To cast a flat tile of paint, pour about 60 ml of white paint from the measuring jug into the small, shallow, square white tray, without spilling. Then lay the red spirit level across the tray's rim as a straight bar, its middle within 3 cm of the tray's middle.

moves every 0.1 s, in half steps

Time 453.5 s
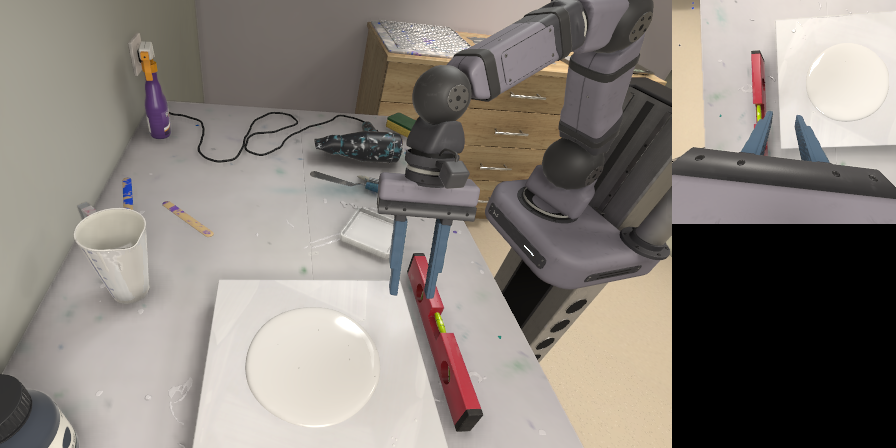C540 R544611348505596471401508507042e601523407

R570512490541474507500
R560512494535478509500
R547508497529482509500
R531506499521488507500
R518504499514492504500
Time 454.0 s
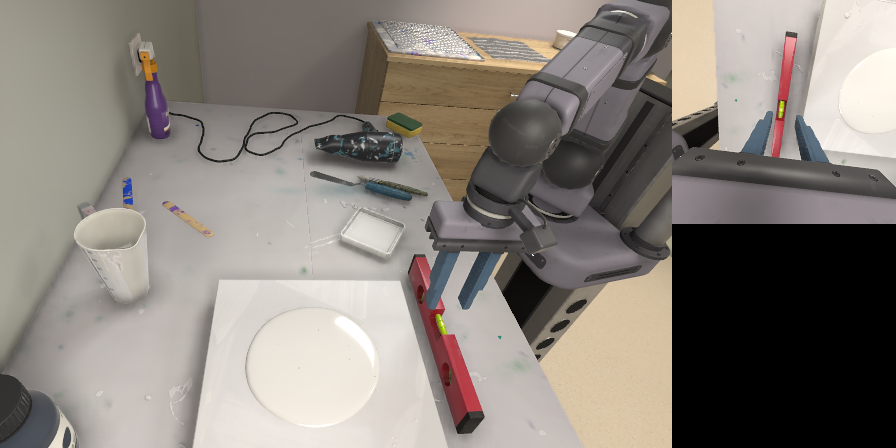C540 R557614346500600499400500491042e607523400

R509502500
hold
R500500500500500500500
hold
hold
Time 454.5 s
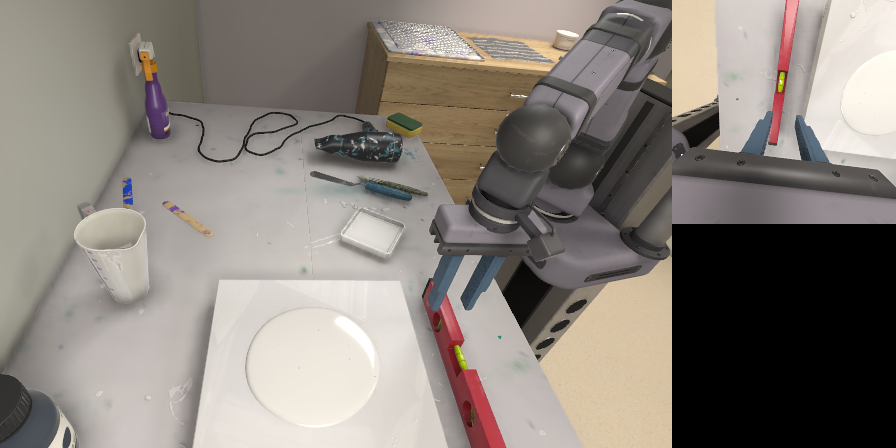C540 R557614346500600500400500490042e607523399

hold
hold
R503500488500498500500
R507500475500496500500
R513502456500494500500
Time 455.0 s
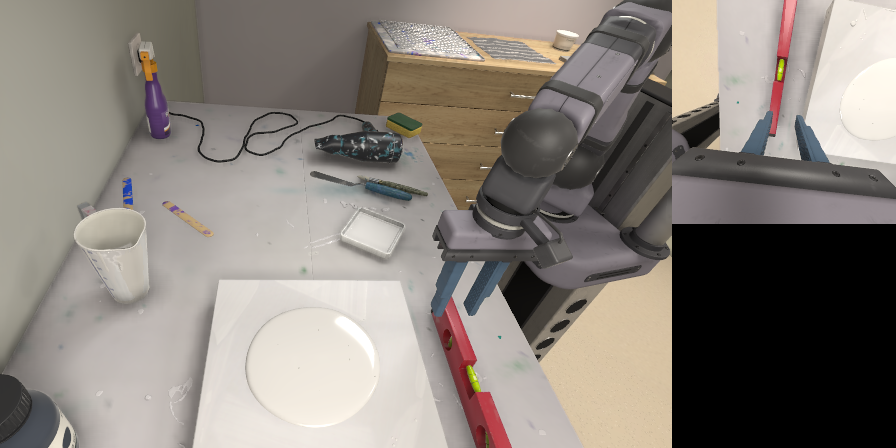C540 R558614343500600500401500488042e607524398

R516502439500490500500
R519502429500488500500
R519506428500490500500
R516524439498492499500
R512544455498492499500
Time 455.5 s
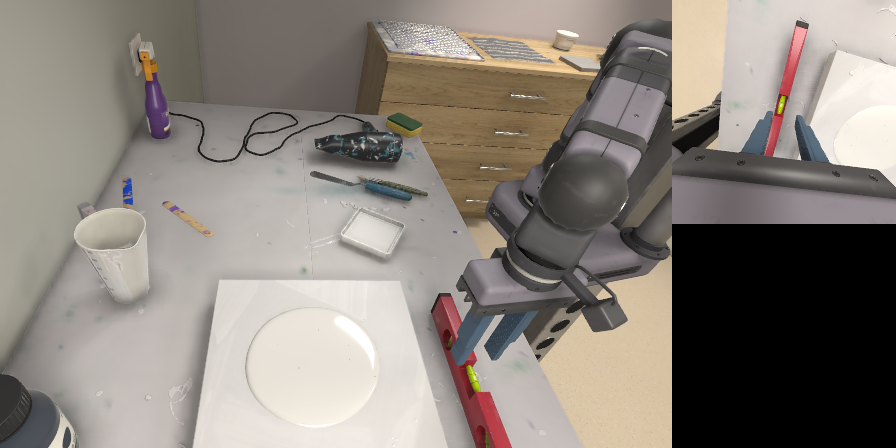C540 R563617326500600500402500479042e605530387

R506556476
R501560492
R500554500
R500540500
R500526500
